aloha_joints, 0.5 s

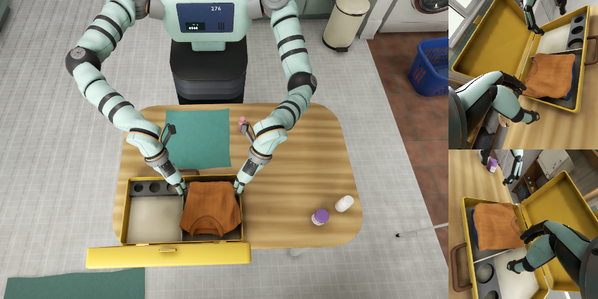R joints 90 44 -77 72 102 -62 31, 636 -93 158, -7 -4 -100, 81 58 -9, 51, tips 12 8 105, 18 71 105, 3 71 105. L joints 66 28 -27 73 80 -98 31, 636 114 158, -7 5 -100, -82 57 8, 50, tips 12 -8 105, 18 -71 105, 3 -70 105. Torso joints 237. Base. Camera 951 42 981, -46 1 -89, 2 100 1
[1.158, 0.497, -0.463, 1.274, 1.395, -1.710, 0.537, 0.62, 0.012, -0.008, 0.105, 0.018, -0.071, 0.105, 0.003, -0.070, 0.105, 1.575, 0.769, -1.350, 1.261, 1.786, -1.083, 0.537, 0.63, 0.012, 0.008, 0.105, 0.018, 0.071, 0.105, 0.003, 0.071, 0.105, 0.237, 0.000, 0.000, 0.000]

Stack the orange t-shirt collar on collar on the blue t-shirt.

[1.156, 0.499, -0.463, 1.282, 1.395, -1.713, 0.543, 0.62, 0.012, -0.008, 0.104, 0.018, -0.071, 0.105, 0.003, -0.071, 0.105, 1.575, 0.773, -1.351, 1.269, 1.782, -1.083, 0.543, 0.63, 0.012, 0.007, 0.105, 0.018, 0.070, 0.105, 0.003, 0.070, 0.105, 0.237, 0.035, 0.000, 0.006]
